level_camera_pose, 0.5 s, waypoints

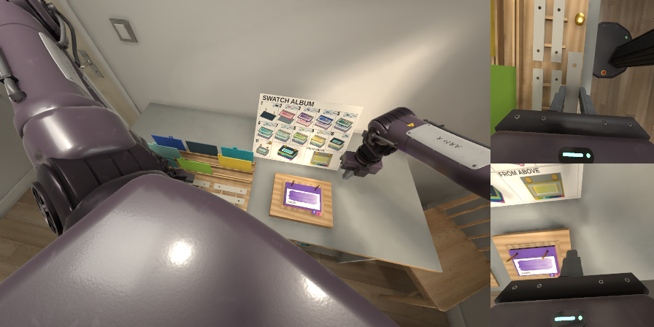R 384 599 314, 1 100 0, 98 0 -21, 0. L -220 662 257, 25 97 -5, -21 0 -98, 26. Base. Head 39 58. Camera 752, 0 85 53, 100 0 0
R596650329501600500598500479000 L445666314525597495479500402026 B500500500 E500500

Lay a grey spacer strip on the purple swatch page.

L495659305525597494479500402000
